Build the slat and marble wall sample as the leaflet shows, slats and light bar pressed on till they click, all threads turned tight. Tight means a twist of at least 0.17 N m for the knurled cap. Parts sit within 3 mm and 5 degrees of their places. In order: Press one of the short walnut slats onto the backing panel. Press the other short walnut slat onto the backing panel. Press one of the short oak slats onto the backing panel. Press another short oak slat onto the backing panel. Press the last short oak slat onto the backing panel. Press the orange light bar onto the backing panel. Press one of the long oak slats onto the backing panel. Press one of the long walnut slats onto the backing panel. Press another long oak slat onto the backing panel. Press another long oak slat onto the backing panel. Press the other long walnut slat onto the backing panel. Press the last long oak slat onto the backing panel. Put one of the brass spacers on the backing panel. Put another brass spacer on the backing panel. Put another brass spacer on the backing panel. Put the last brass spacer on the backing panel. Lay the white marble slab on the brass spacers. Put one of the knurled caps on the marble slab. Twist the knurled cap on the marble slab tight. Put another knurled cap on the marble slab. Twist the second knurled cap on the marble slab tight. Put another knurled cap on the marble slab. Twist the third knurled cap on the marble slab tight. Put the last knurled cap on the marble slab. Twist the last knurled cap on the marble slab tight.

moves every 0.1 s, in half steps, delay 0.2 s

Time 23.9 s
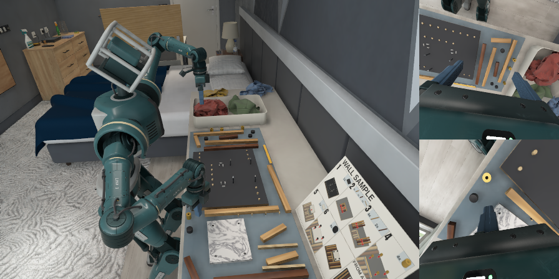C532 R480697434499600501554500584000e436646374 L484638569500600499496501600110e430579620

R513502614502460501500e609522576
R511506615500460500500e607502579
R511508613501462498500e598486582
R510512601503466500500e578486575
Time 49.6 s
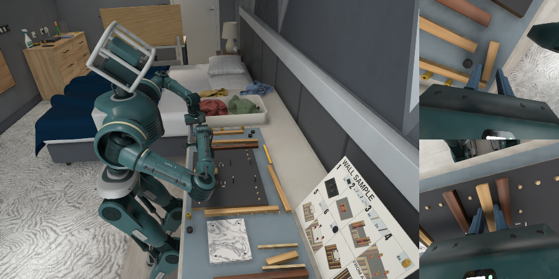C532 R486703502500600499495501600021e486659428 L473699583501600500403501477032e423635639

R500504500500502500500
R500508500
R501510498
R501510498
R500514500
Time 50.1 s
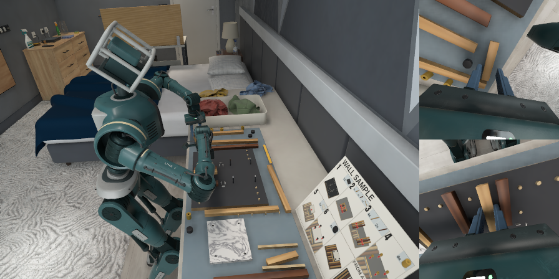C532 R486704502500600500496500600021e486659428 L473699583501600500403501477032e423635639

R500516500
R500518500
R500522500
hold
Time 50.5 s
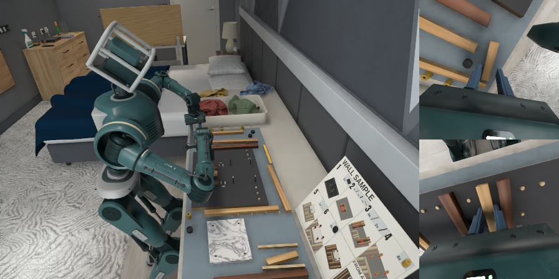C532 R486707502500600500496500600021e485660427 L473699583501600500403501477032e423635639

hold
R500512500
R500502500
R500498500
R500494500
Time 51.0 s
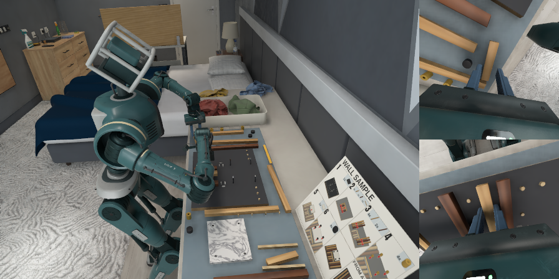C532 R486707502500600500496501600021e485660428 L473700583501600500403501477032e423635639

R500492500
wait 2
R500492500500500500510
R500492500500500500506
R498496499499500502500
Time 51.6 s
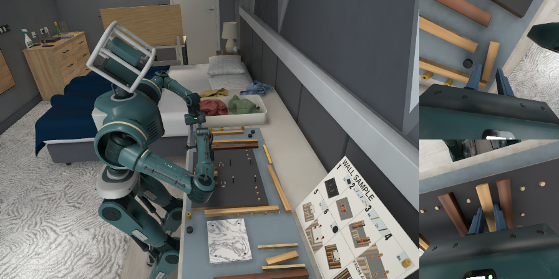C532 R486707502500600500496500600021e485661427 L473699583501600500403501477032e423635639

hold
R501490496 L500512500
R505468491 L500530500
R520460467500498500500 L499540502
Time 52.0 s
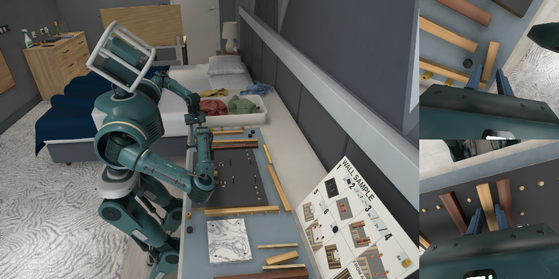C532 R486706502500600499496501600027e485660428 L473700583501600500403501477032e423635639

R543468432500496500503 L499540502
R558482405500494500500 L498534499
R564488394500494500500e468466409 L500528497
R564492394500494500500 L500518500
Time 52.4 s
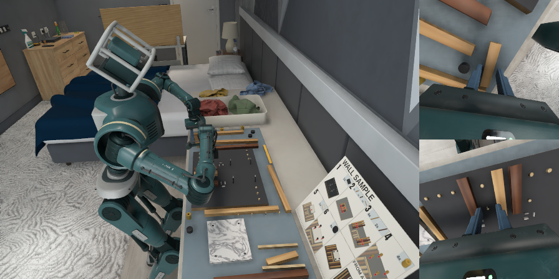C532 R492698492500600499494501600030e485656421 L473708583501600500403500477032e423637638

R566492393500494500500
R564494392500492500500 L500500500502500501468
R566496393498492499500
R564498394498494499500
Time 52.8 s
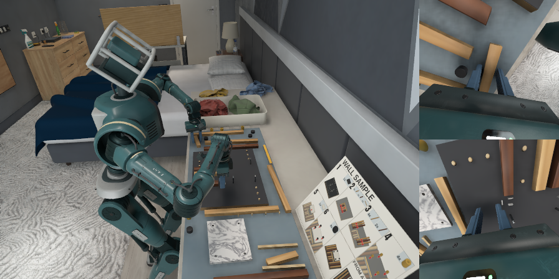C532 R506696469499600500489500599030e477650402 L473711583500600500403500477032e424639638

R564498394498494499500
R564500394500494500500
R566500393500494500500
R566502393498494499500e490482487
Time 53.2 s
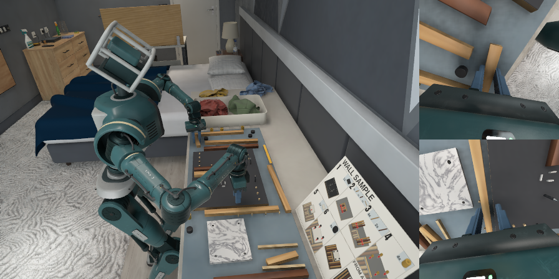C532 R520696447500600500484500599030e469646392 L473711583500600500403500477021e425639638

R564504394498492499500
R564506394498492499500 L501488498500498500500
R566510393498494499500 L504468493500494500500
R566510396498494499500 L509456474500482500500
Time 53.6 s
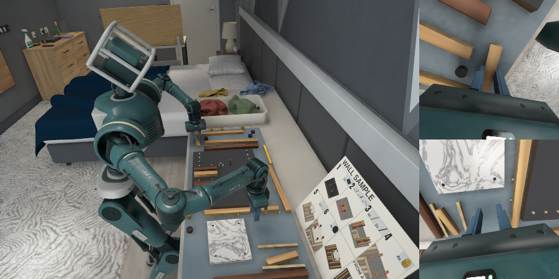C532 R534696424500600501480499598030e467642389 L473711583500600500403500477021e425639638

R563510399498494499500 L519454448500466500500
R557512409498494499500 L524460429500456500500
R547512427497494500500 L525470422500450500500
R532506454 L525478419500448500500
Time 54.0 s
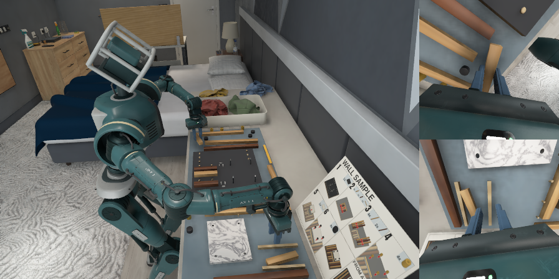C532 R547698401500600501476499597030e472642393 L476701575500600500408500460021e430641637

R516502482 L524482417500446500500e590536448
L521486418500446500500e585534441
L518490415500446500500e579536433
L516494414498446499500e575524428
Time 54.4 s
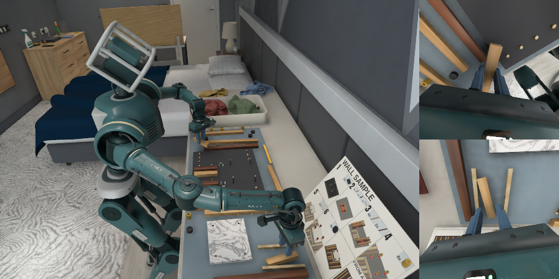C532 R553699393500600500474500596030e478641401 L481697557500600500430500428021e448651627

L516498414498446499500e576496433
L515502415500446500500e572488432
L511506414500444500500e564490429
L508512420500448500500e552496431
